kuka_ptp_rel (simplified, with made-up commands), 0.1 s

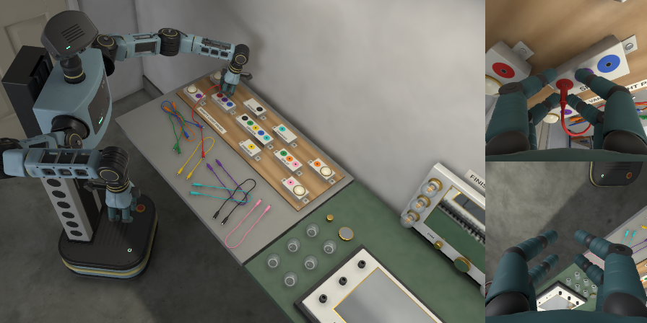R joints 24 133 -12 102 -48 97 91, 321 -459 389, 0 0 -100, 0 100 0, 20, tips 19 -18 131, 19 18 131, -19 18 131, -19 -18 131. L joints 73 43 -75 45 81 -99 100, 524 413 65, -28 -4 -96, 16 -99 0, 21, tips 19 19 131, 19 -19 131, -19 -15 130, -19 7 127. Torso joints 686. Base. Camera 626 -1105 1500, 1 62 -79, 99 8 7

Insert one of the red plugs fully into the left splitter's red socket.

R: PTP_REL {A1 -0.11, A2 -0.01, A3 0.07, A4 -0.05, A5 0.01, A6 -0.01, A7 0.01}
L: PTP_REL {A1 0.02, A2 -0.11, A3 0.00, A4 -0.19, A5 -0.03, A6 0.00, A7 -0.08}
L: GRIP(21.3)
